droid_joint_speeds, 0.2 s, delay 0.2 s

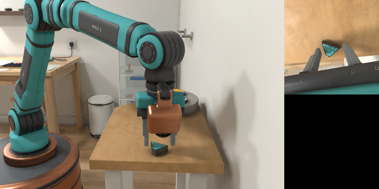R joints 46 28 75 0 77 44, 663 -628 32, 0 0 -100, 100 0 0, 55. Camera 601 -1197 329, 3 95 -30, 100 -4 0

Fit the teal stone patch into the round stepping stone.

[0.00, 0.01, -0.01, 0.00, 0.02, 0.04, 0.66]
